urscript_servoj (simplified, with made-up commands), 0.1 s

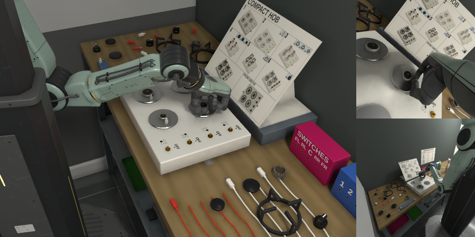R joints 104 10 103 22 -81 -33, 45 -541 873, 2 -4 -100, 38 -92 4, 0, tips 22 41 128, 25 65 129, 8 53 78, -13 50 69. Torso joints 676. Base. Camera -778 -315 1559, 76 -12 -64, -15 -99 1
servoj([1.8083, 0.1803, 1.7971, 0.3884, -1.4064, -0.5793])
rq_move(255)
set_thumb([0.022, 0.041, 0.128])
set_index([0.025, 0.065, 0.129])
set_middle([0.008, 0.053, 0.078])
set_ring([-0.013, 0.050, 0.069])
set_torso([0.676])
set_base([0.000, 0.000, 0.0000])

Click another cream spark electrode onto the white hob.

servoj([1.8077, 0.1813, 1.8053, 0.3857, -1.4166, -0.5755])
set_thumb([0.023, 0.046, 0.127])
set_index([0.026, 0.062, 0.129])
set_middle([0.008, 0.053, 0.079])
set_base([0.000, 0.000, 0.0001])
